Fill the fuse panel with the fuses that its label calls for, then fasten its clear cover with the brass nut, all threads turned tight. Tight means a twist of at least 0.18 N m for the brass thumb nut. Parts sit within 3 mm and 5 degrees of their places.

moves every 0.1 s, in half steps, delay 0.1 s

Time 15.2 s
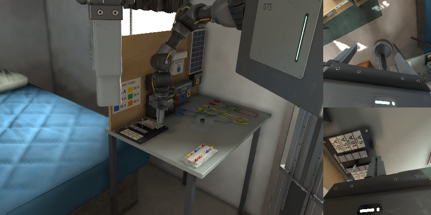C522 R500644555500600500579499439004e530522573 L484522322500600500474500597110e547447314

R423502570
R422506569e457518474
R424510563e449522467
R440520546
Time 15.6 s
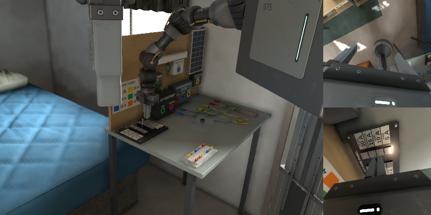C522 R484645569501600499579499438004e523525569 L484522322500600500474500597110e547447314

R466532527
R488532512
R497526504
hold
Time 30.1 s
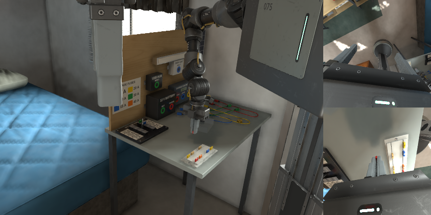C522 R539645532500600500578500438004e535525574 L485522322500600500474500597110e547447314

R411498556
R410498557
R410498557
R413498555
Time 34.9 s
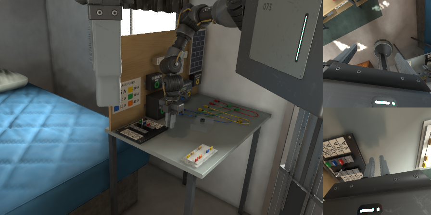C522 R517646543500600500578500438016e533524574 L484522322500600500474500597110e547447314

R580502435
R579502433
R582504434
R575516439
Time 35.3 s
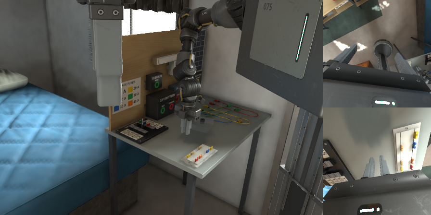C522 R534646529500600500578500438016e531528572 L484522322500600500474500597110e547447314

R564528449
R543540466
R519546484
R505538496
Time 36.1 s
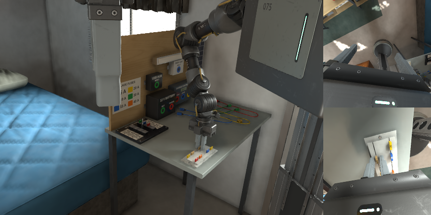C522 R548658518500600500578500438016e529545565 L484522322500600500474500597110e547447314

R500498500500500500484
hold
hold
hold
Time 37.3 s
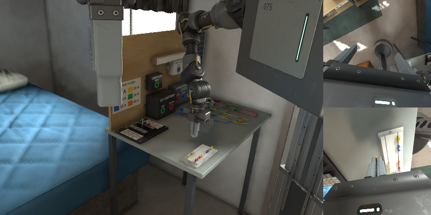C522 R539645525500600500578500438004e532529572 L485522322500600500474500597110e547447314

R414498570
R414498570
R415498568
R415498568
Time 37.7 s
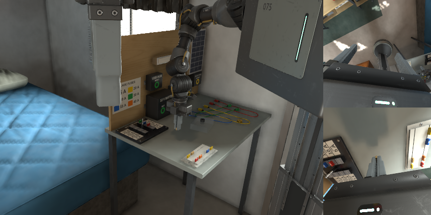C522 R521645539500600499578500438004e534523574 L484522322500600500474500597110e547447314

R416498569
R415502568
R423508561e469508486
R440522546
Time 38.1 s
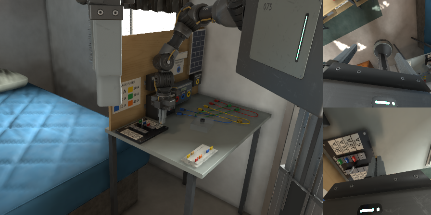C522 R503645554500600499578499438004e531523573 L484522322500600500474500597110e547447314

R461532530
R486534513
R497526504
R503514501
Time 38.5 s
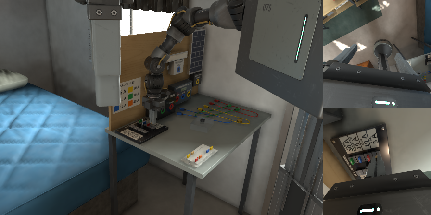C522 R494651561500600500578500438004e524528569 L484522322500600500474500597110e547448314

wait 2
R500500500
hold
R499504498
R499508498
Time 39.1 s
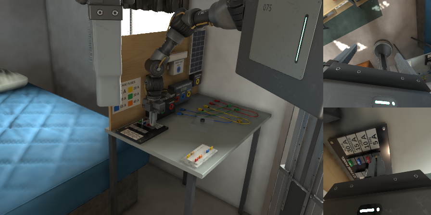C522 R494652561500600500578500438004e524529569 L484522322500600500474500597110e547448314

R500512500
R501514502
R500518500
R500526500
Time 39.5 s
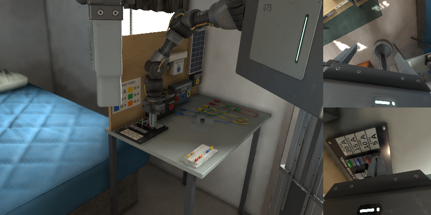C522 R494654561500600500578500438004e523530568 L485522322500600500474500597110e547448314

R500536500
R500540500499500498500
R500534500
R500532500
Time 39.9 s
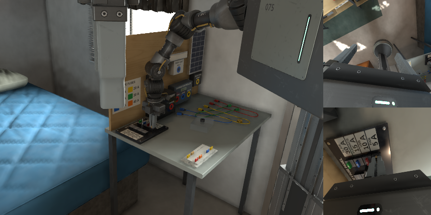C522 R494655561499600500578501438004e523531567 L485522321500600500474500597110e547448314

R500516500
R500500500
R500498500
hold
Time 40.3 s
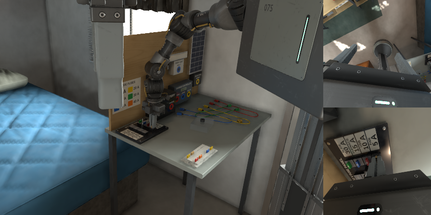C522 R494655561500600500578500438004e523531568 L484523322500600500474500597110e547448314

hold
hold
R500496500500500500512
hold
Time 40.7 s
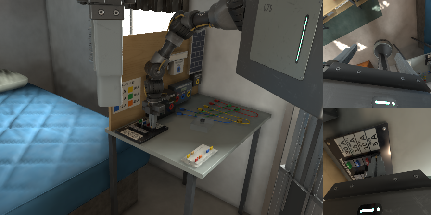C522 R494655561500600500578500438004e523531568 L485522322500600500474500597110e547448314

hold
R501498497
R503496496
R505474496
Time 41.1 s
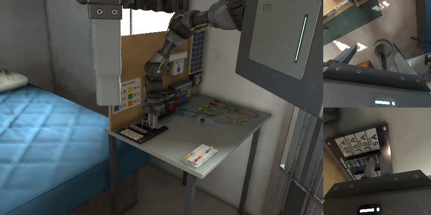C522 R494655561500600500578500438016e523530568 L484522322500600500474500597110e547448314

R512452492
R537454471
R566470448
R580486435
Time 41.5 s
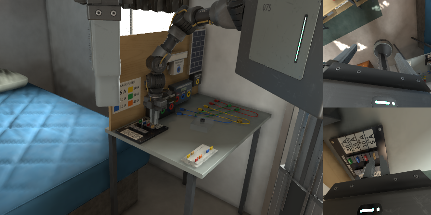C522 R497648558500600500578500438016e528525571 L484522322500600500474500597110e547448314

R583496433
R583502433
R582502434
R583504433
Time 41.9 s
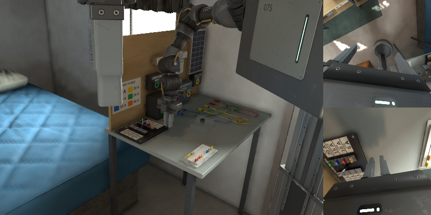C522 R515646544500600500578500438016e532523574 L485522322500600500474500597110e547448314

R583502433
R583502432
R583502432e487534486
R583502433e482540482
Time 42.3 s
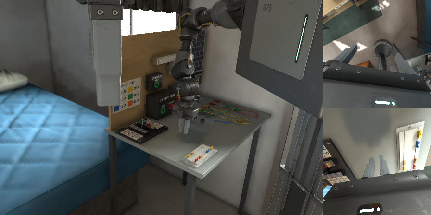C522 R532646530500600500578500438016e532528573 L484522322500600500474500597110e547448314

R580504435
R578514436
R571526444
R549540463
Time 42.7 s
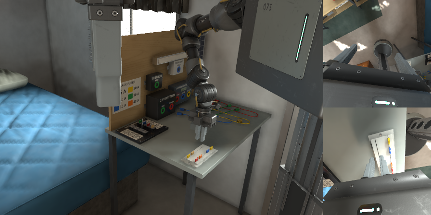C522 R549648517500600500578500438016e529538568 L484522322500600500474500597110e547447314

R523546482
R505540496500500500500
R500528500
R500514500
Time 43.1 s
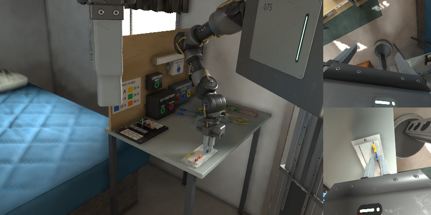C522 R556656511500600500578500438016e529550563 L484522322500600500474500597110e547447314

R500504500
hold
hold
R500500500500500500484
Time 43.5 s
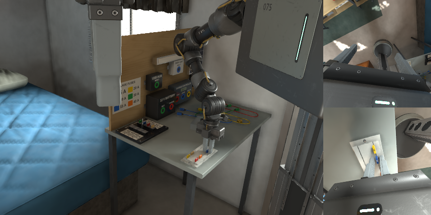C522 R556658511500600500578500438016e529551563 L484522322500600500474500597110e547447314

hold
hold
hold
R498496501
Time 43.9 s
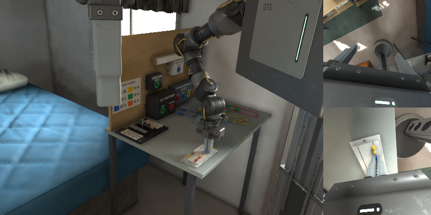C522 R556658511500600500578500438004e529551563 L484522322500600500474500597110e547447314

R498474501
R495452503
R474442515
R447444528
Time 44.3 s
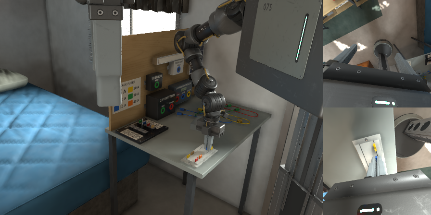C522 R555653512500600500578500438004e530547565 L484522322500600500474500597110e547447314

R424464541
R412488549
R405498552
R405498552
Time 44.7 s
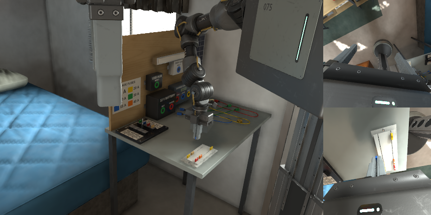C522 R541645519500600500578500438004e529533570 L484522322500600500474500597110e547447314

R407498551
R409498550
R406498549e488482499
R404498550e481488493
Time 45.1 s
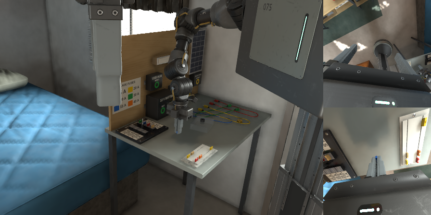C522 R521645530500600500578500438004e529527571 L484522322500600500474500597110e547447314

R404498550
R406498549
R407498551
R408498553
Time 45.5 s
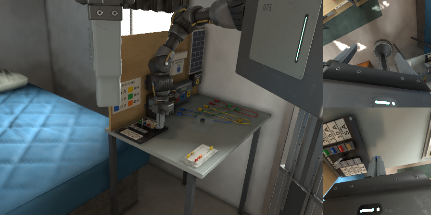C522 R501644541500600500578499438004e525525570 L484522322500600500474500597110e547448314

R409500555
R411504556
R413506559
R422510560
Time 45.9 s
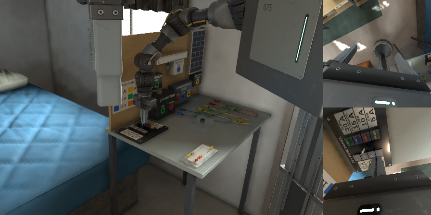C522 R479645554501600500578499438004e516529564 L484522322500600500474500597110e547448314

R443522547
R467532529
R486532513
R497526504
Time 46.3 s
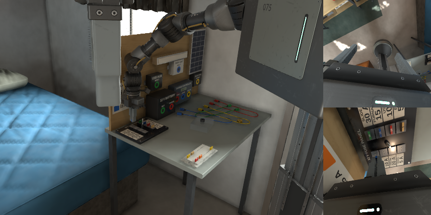C522 R468650562501600500578499438004e510535557 L484522322500600500474500597110e547448314

R503514501
hold
R500500500
hold
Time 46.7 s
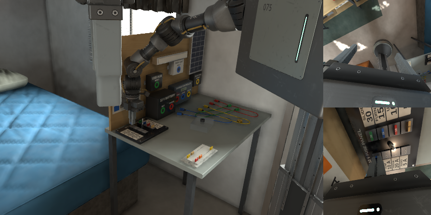C522 R468653562500600500578500438004e510537557 L484522322500600500474500597110e547448314

hold
R500504500
R502508499
R501512497
R500514500
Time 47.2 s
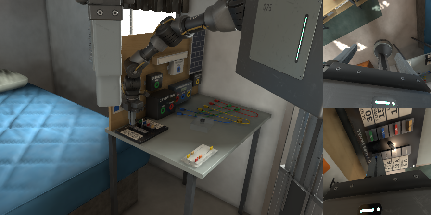C522 R468654562500600500578500438004e509537556 L484522322500600500474500597110e547448314

R500518500e491510486
R500526500
R500534500
R500542500
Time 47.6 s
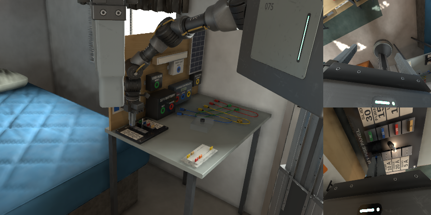C522 R468655562500600500578500437004e508538554 L485522321500600500474500597110e547447314

R500542500499498498500
R500532500
R500516500
R500500500
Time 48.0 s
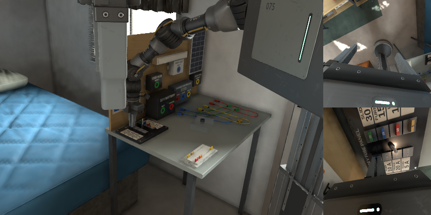C522 R468656562500600501578501438004e508539554 L485523321500600500474500597110e547448314

R500498500
R500496500
hold
hold
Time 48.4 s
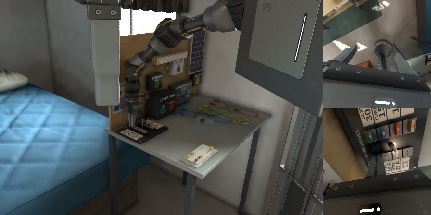C522 R468656562501600500579500438004e509539555 L484522323500600500474500597110e547447314

R500496500500500500512
hold
hold
hold
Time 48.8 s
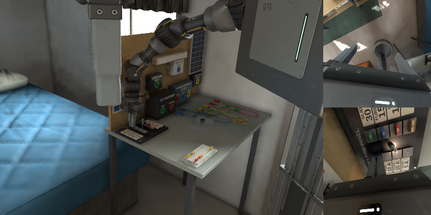C522 R468656562500600500579500438004e509538555 L484522322500600500474500597110e547447314

R503494496
R506472495
R515450486
R545454465
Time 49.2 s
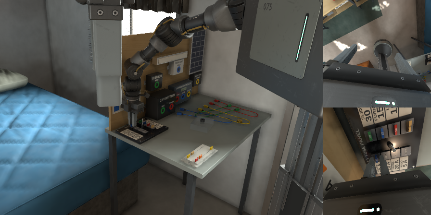C522 R468653562500600500579500438016e509536556 L484522322500600500474500597110e547447314

R574472442
R586486430
R586494425
R585500419e520492515
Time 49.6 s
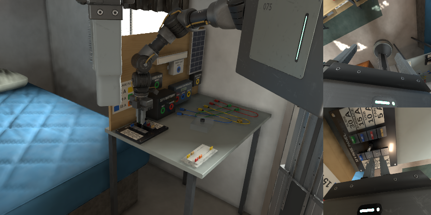C522 R481646552500600501579500438016e518528565 L485522322500600500474500597110e547447314

R583502418e510498506
R583502418e505506502
R585502417e501514497
R583502418e494520492
